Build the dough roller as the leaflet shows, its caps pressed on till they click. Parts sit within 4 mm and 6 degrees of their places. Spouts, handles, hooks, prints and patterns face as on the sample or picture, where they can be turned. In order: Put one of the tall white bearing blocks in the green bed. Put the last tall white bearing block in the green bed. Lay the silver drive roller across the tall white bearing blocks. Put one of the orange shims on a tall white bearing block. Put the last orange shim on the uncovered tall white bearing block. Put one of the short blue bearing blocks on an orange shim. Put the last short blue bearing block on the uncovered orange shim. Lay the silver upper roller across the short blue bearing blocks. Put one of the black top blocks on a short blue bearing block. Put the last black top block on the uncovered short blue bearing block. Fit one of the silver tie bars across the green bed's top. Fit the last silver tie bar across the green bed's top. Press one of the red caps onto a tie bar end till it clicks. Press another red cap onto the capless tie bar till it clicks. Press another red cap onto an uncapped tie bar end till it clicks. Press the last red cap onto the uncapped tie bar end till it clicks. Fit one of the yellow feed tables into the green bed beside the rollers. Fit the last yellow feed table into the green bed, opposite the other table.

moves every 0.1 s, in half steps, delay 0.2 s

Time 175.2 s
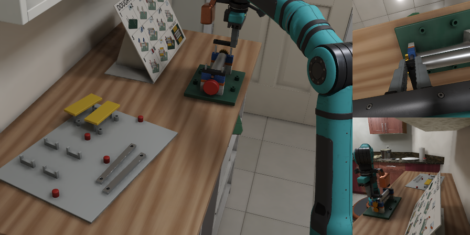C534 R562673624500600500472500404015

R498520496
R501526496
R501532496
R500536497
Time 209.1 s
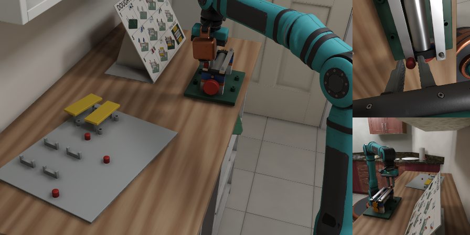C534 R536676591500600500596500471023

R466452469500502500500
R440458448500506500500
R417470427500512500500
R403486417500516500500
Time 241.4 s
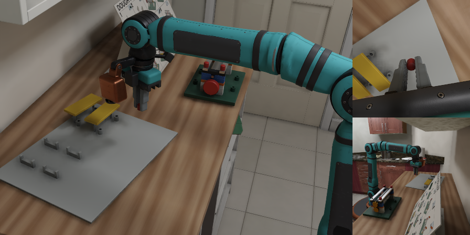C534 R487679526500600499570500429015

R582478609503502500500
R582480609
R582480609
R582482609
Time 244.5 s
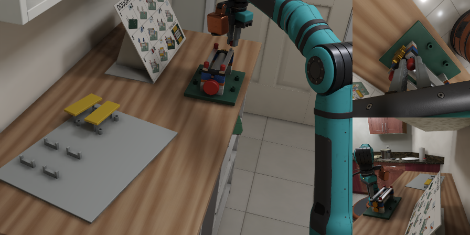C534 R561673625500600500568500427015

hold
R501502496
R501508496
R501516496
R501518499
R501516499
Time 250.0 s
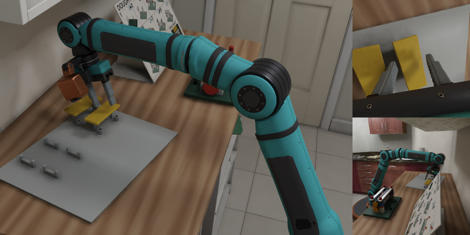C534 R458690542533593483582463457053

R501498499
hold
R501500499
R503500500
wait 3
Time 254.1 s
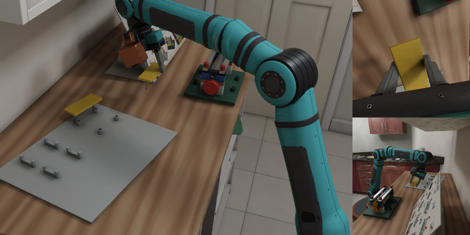C534 R499680582534593486587463466045

R594506596501492499500
R594508596501492499500
R594510593501494499500
R588514588501494499500
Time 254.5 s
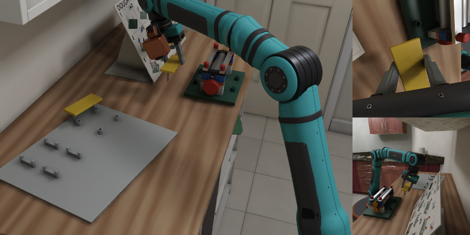C534 R515681599535593487588463470045

R579518577
R558520555
R538518532
R519510512
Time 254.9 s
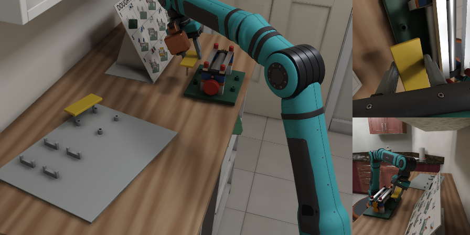C534 R528683613536593488589462473045

hold
hold
hold
hold
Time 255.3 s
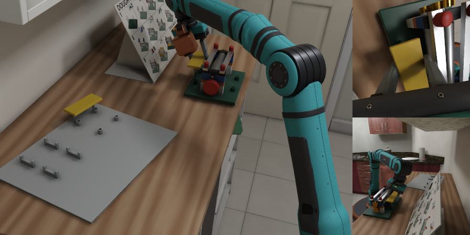C534 R533686617536593489588462473045

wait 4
R503498497
R504500496
R507504495
R505504494
R507506495500498500500
R505506494
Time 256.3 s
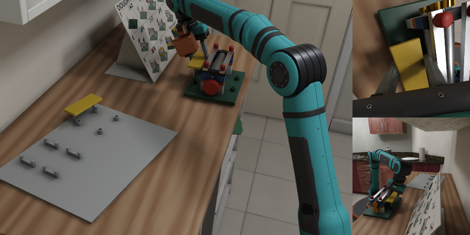C534 R534687617536593489588462473045

R505506494
R505506494
R504506496
R503508497
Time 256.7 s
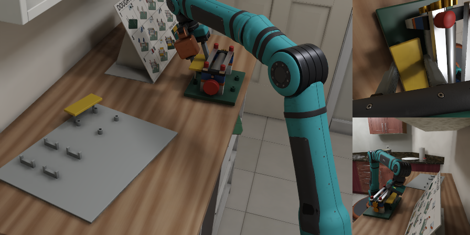C534 R535689617536593489589462474045

R501512499
R500516497
R501516499
R501512496
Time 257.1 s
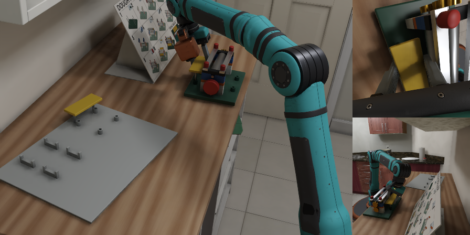C534 R535691617536593489589462474045

hold
hold
hold
R501498499499500501510
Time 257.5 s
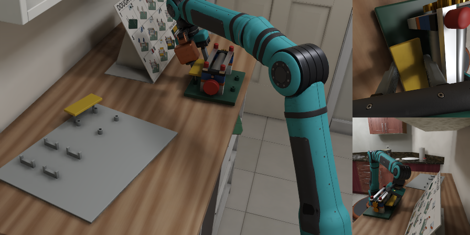C534 R535693617536593489589462473045

R500498497499500501505
hold
hold
R500494497
R496486499
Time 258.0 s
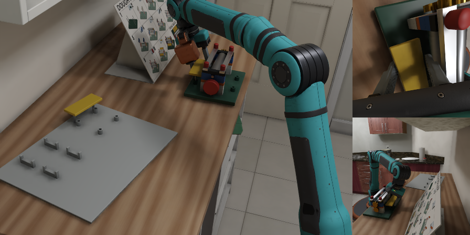C534 R535693617536593489589463474050

R487474496501500501500
R465456487504502504500
R444444473506502508500
R419442453509506514500
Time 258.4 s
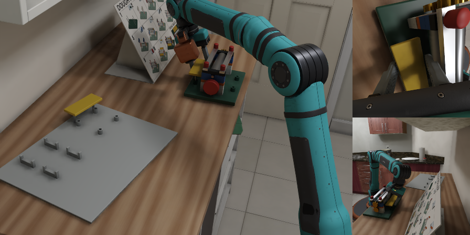C534 R534691617535593489589463473050

R404450439512508519500
R395464426514510523500
R394474420515510525508
R393482416514510526500
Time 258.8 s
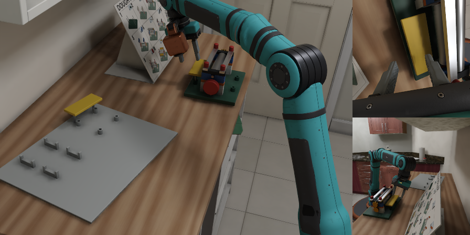C534 R520682609527596493591472468050

R394488414514510526500
R394494414513510528500
R395498413513510528500
R394502411514510529500
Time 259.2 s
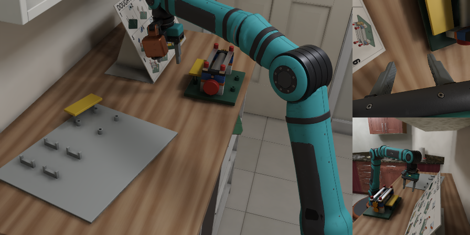C534 R501680596513599501591488461058

R395504410513512528500
R397508409511510529500
R397510409511510529500
R395514410511510529500
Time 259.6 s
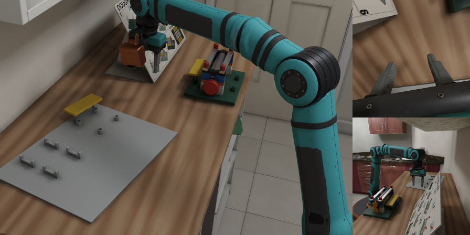C534 R485680583499600507590504456058

R397514411511510529500
R398518413510510528500
R400522414508510529500
R407524418507508525500
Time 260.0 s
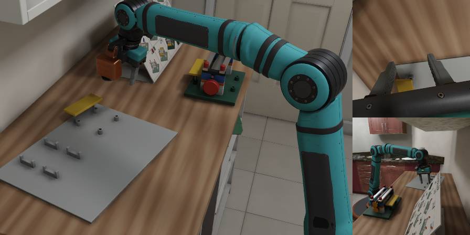C534 R465683566482597515584523451058

R416526429507506520500
R438526449503502511500
R458522469
R481514485
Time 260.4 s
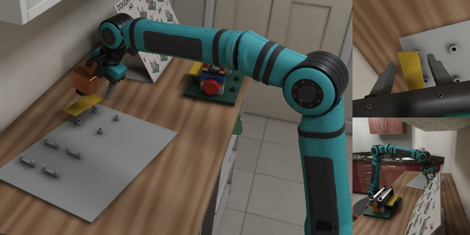C534 R449687553471593521577536448058

hold
hold
hold
hold
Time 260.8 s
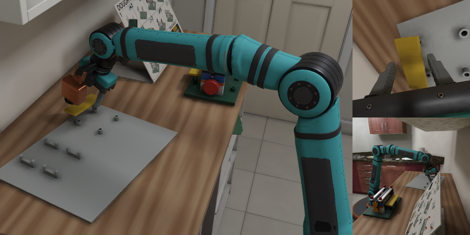C534 R445690550469593521577537448058

hold
hold
R503498503
hold
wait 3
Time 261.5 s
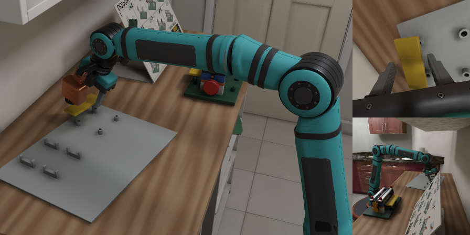C534 R445690550469593521577537448058

R497506500
R494516503
R493522505
R493522505
R494516503
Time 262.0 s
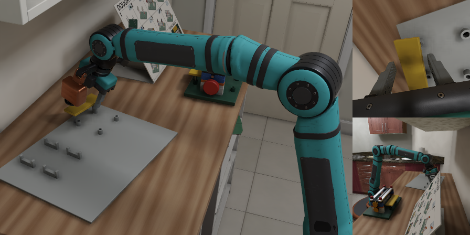C534 R444692551469593521577537448058

R496514502
R499508501
R500504500500500500460
R500500500501500501460
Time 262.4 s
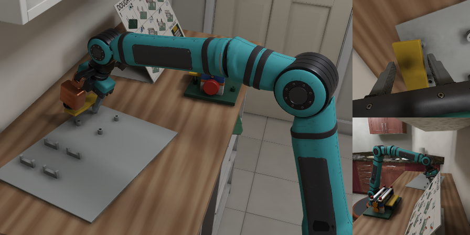C534 R443696551469593521577537448058

R500498500501500501460
R501496499500500500490
R501496499500500500490
R501496499500502500490
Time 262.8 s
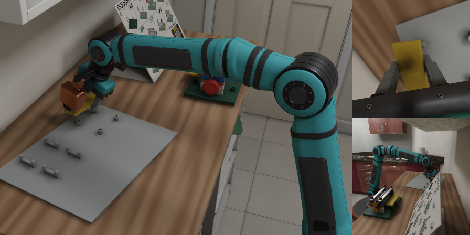C534 R443696552469593521577538448045

hold
hold
hold
hold
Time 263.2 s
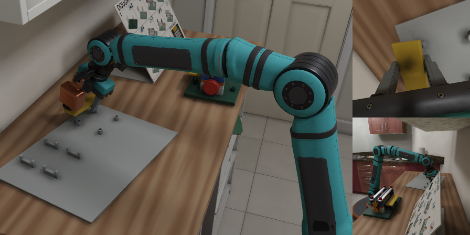C534 R443696551469593521577537448045

R503488500
R503476500
R504452498
R513432498
R538420494500498500500
R569416493500496500500
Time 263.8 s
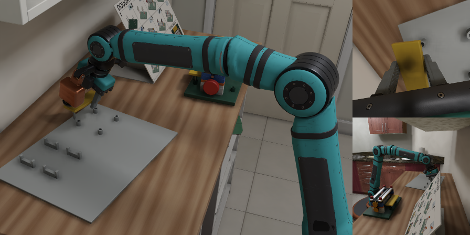C534 R443691552469593521577537448045

R597424491500494500500
R617432493500494500500
R624444497500494500500
R630450500499494499500
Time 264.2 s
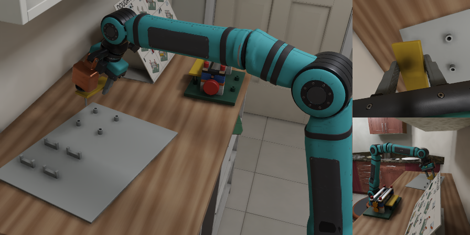C534 R457677550468593520578538450045

R630456505499492499500
R632462509500492497500
R632466512501492499500
R632468518501492499500
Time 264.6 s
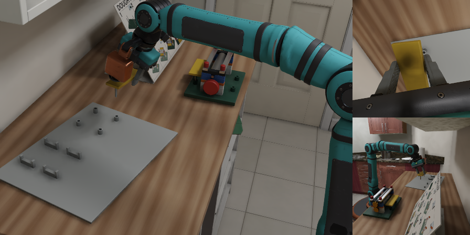C534 R477670551467593519580537453045

R631472522500492500500
R632476528499492499500
R630478532499494499500
R631480538501494499500
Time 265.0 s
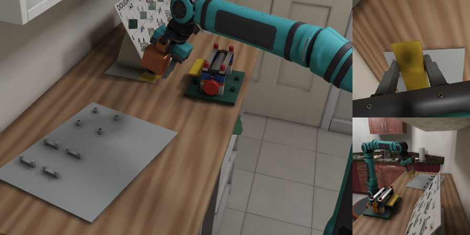C534 R499665554467593517582538457045

R628484544501492499500
R627486551501492499500
R623492558500492497500
R620496564501494499500
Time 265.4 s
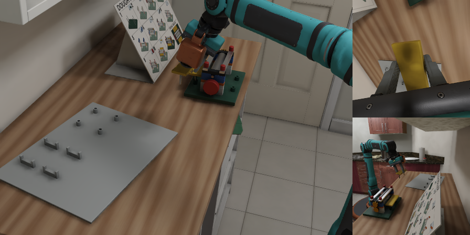C534 R522662560466593516584538461045

R616500568501494499500
R613504575500492500500
R607512584500492500500
R602520590499492499500
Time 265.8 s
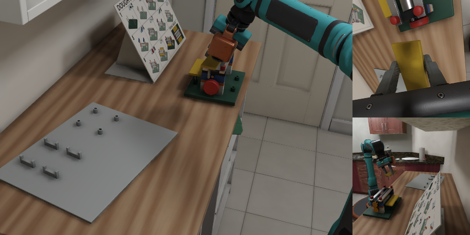C534 R542662571465593514586537465045

R591530596501494499500
R581538598501494499500
R567552602501494499500
R553566599501492499500
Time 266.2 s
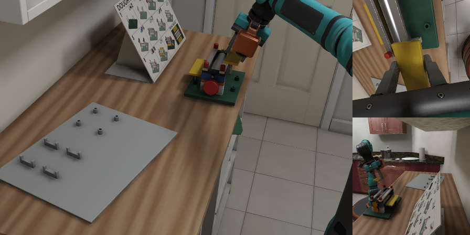C534 R561667589464593512588537470045

R531578585
R513584566
R500570538
R497548519500500500500
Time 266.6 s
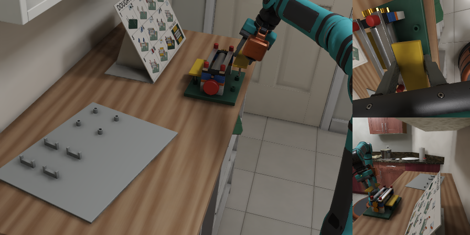C534 R568680605465593511589537473045

R496524504
R497508500
hold
R501498499
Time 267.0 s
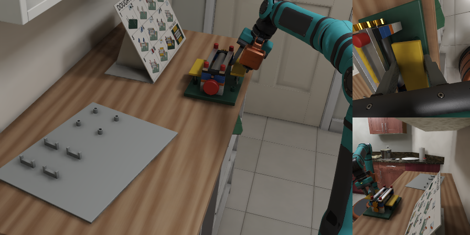C534 R567686607465593511589537473045

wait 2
R499498499
R496502499
R493504499
R493506499
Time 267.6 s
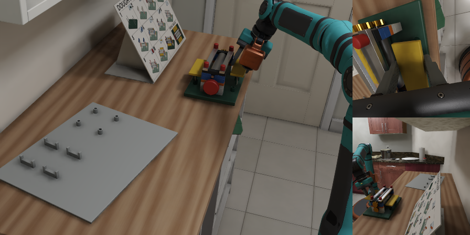C534 R567687608465593511589537473045

R494504497500498500500
R494506497
R497506497
R499508499
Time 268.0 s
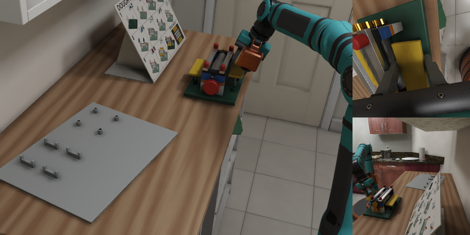C534 R566688608465593510589537474045

R501512499
R501516499
R501518499
R503514497
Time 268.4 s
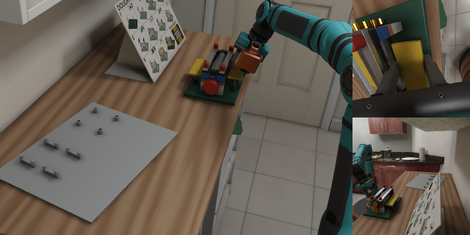C534 R565691608464593510589537474045

R503506497
hold
hold
R501498499501500499510
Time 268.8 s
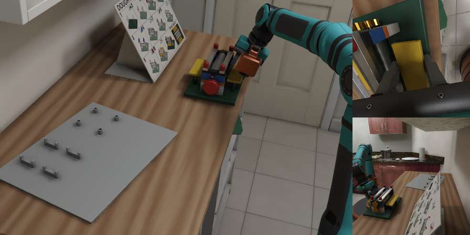C534 R565693608464593510589537474045

R503498497501500499505
R503496497
R504486496
R510474495500500497500
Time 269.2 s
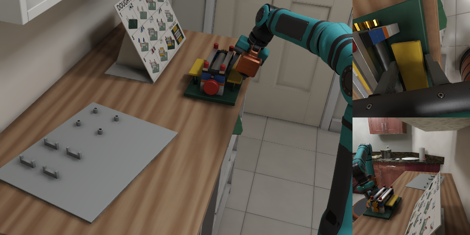C534 R565693608465593511589537474050

R518448492498500490500
R526424489495500482500
R529400489492500473500
R529386489490500469500
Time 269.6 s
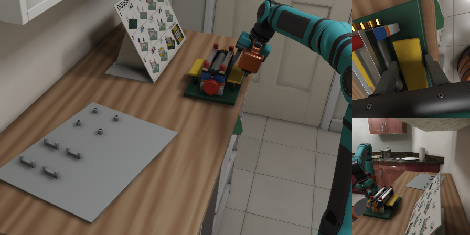C534 R567688607467594510590534474050

R521378492490500466500
R511376494491500465540
R500388494491500468540
R494404495492500473540
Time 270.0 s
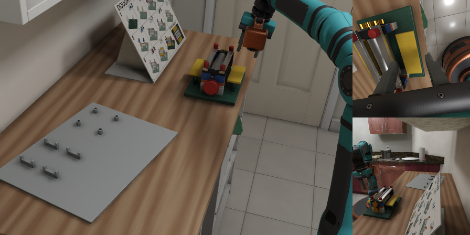C534 R572669606485599505595516472052

R497432492494500483526
R502458491
R504480490500500497500
hold
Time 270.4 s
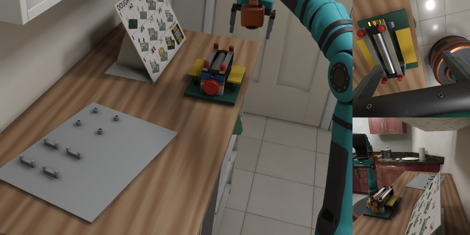C534 R571654605499600500596501472110

hold
hold
hold
hold
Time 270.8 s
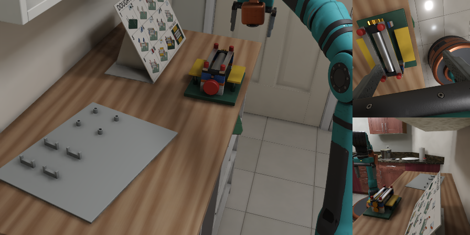C534 R571653605500600500596500472110

hold
hold
R501496496
hold
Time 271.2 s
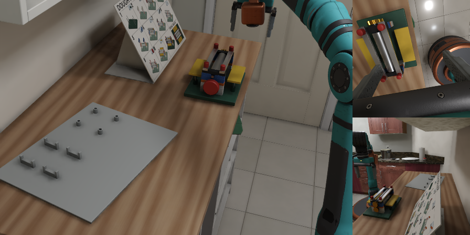C534 R571653605500600500596500472110

hold
hold
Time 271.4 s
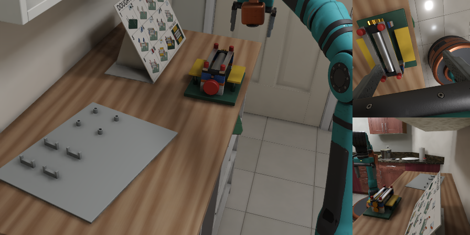C534 R571652605500600500596500472110

R500498497
done
